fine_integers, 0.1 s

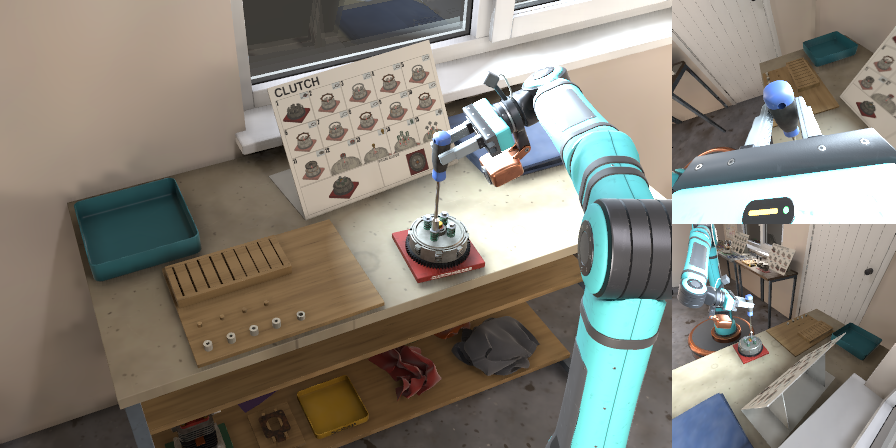R 578 -251 280, 43 82 -38, 89 -46 0, 33. Camera -161 671 1103, 57 -50 -65, -68 -74 -2
57829,-25063,27951,-18922,-11537,-12762,3257

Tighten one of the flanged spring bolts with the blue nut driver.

57896,-25034,27576,-18926,-11530,-12759,7
